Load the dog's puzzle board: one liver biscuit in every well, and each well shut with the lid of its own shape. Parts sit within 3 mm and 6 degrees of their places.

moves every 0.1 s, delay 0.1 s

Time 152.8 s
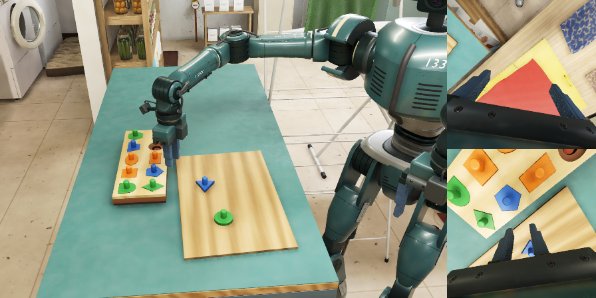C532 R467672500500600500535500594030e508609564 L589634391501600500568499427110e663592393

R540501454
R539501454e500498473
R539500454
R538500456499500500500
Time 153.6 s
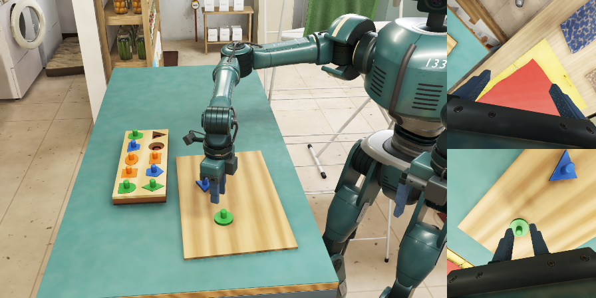C532 R499674463500600500535500594030e509611539 L589634391501600500568499427110e663592393

R505512494
R502508499
R500503500
hold
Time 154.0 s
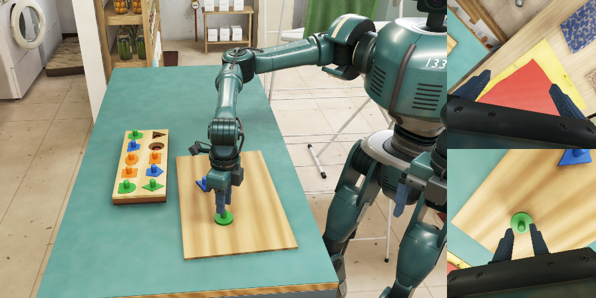C532 R501678461500600500535500593030e510613535 L589634391501600500568499427110e663592393

hold
R499506500
R499512501
R500514501
R499511500
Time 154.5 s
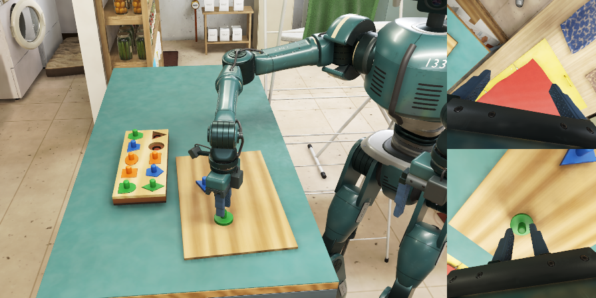C532 R501681461500600500535500594030e510614535 L589634391501600500568499427110e663592393

R500507500
R500505500
hold
hold
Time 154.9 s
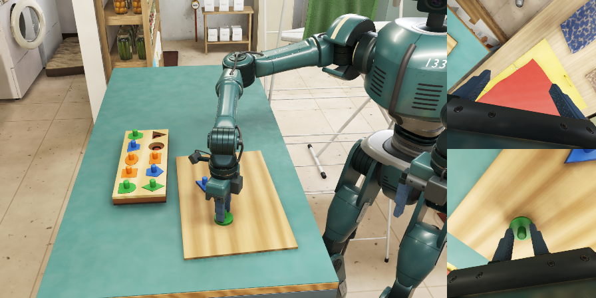C532 R501684461500600500535500594030e510616534 L589634391501600500568499427110e663592393

R501500500500500500482
hold
R500500500
hold
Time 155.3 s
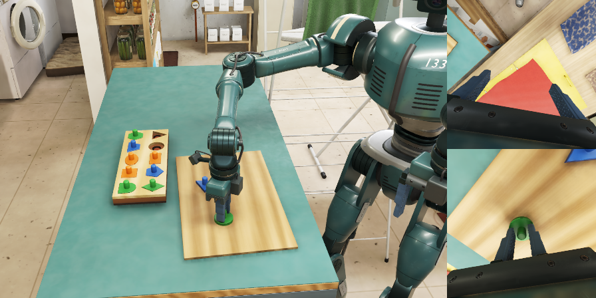C532 R501685461500600500535500594020e510616534 L589634391501600500568499427110e663592393

hold
hold
R500500500500500500497
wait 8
R500490500
R499479501
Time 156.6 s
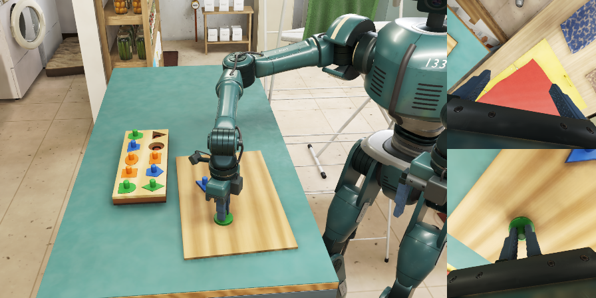C532 R501684461500600500535500594014e510616534 L589634391501600500568499427110e663592393

R494470508
R487467518
R479474530501499500500
R472484540
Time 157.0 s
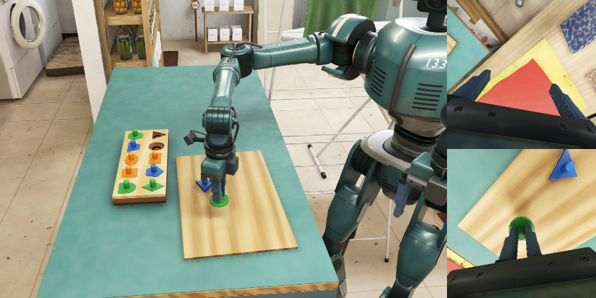C532 R497671466500600500535500594014e509611539 L589634391501600500568499427110e663592393

R469493544500499500500
R468498546
R468501547500499499500e500497534
R468501547e502494533
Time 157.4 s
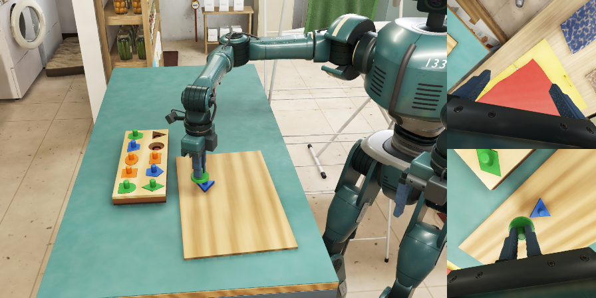C532 R483669486500600500534500594014e508609555 L589634391501600500568499427110e663593393

R468500547500499500500e503496530
R468500546
R468500545501499500500
R467500547501499500500
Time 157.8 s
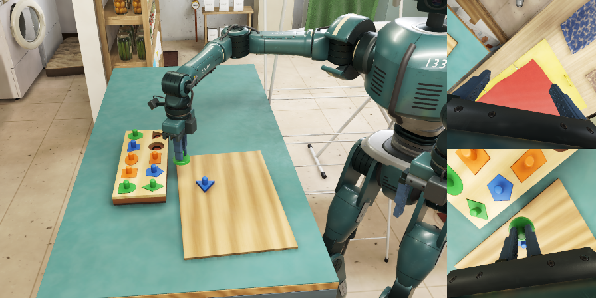C532 R469669507500600500533500595014e509607569 L589634391501600500568499427110e663592393

R468500547
R470500545500499500500
R471502542
R475504537500499500500
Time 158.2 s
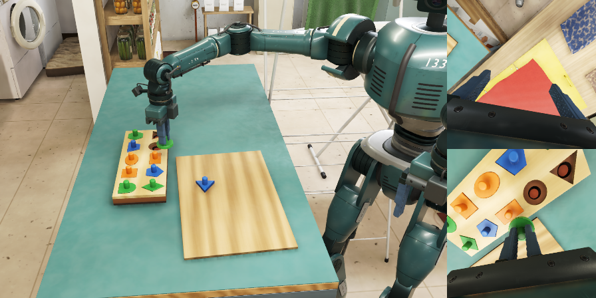C532 R455669527501600500531500595014e511608576 L589634391501600500568499427110e663592393

R480509529
R486513519
R493513510
R498510503
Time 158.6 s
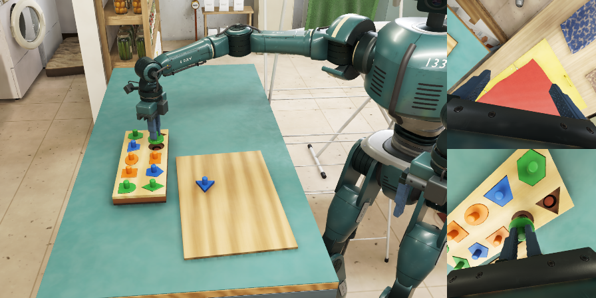C532 R447673538501600500531500595014e511609577 L589634391501600500568499427110e663592393

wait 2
R500500500
hold
R500501500
R500505500
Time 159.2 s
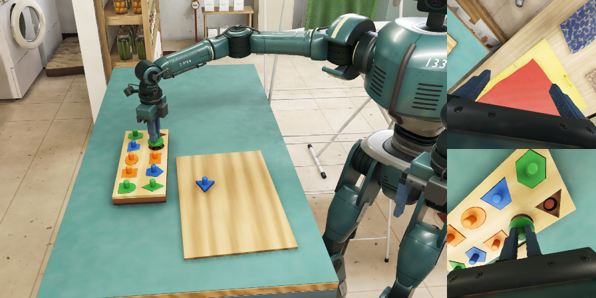C532 R447675539500600500530500595014e511610577 L589634391501600500568499427110e663592393

R501509500500501500500
R501510500
R500509500
R500507500
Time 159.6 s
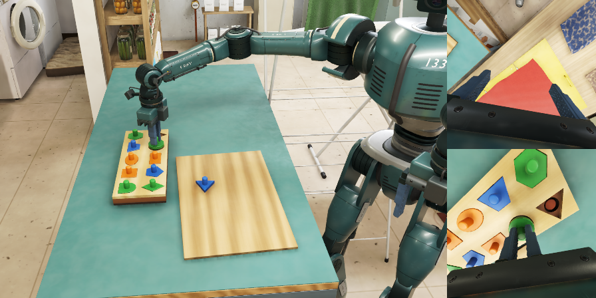C532 R448678539500600500531500595014e511611576 L589634391501600500568499427110e663592393

R500504500
R500502500
hold
hold
R500501500500500500507
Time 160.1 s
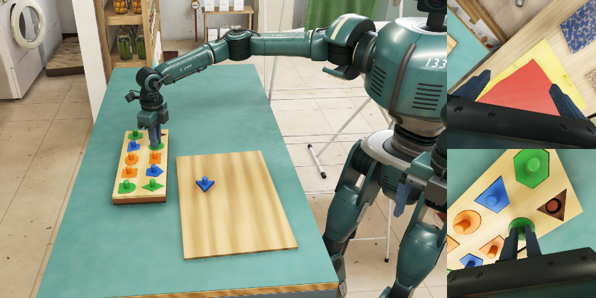C532 R447680539500600500531500595014e511612576 L589634391501600500568499427110e663592393

hold
hold
hold
R500494500500500500508
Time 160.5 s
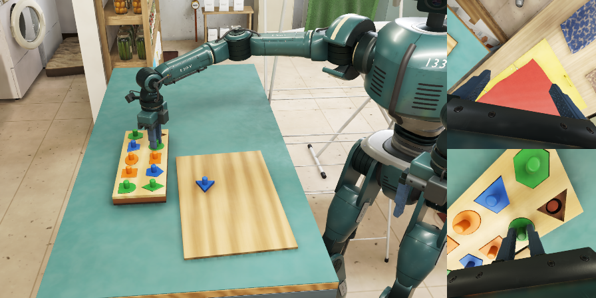C532 R447681539500600500531500595021e511612576 L589634391501600500568499427110e663592393

R500485500
R506480494
R516483483
R526488472500501500500
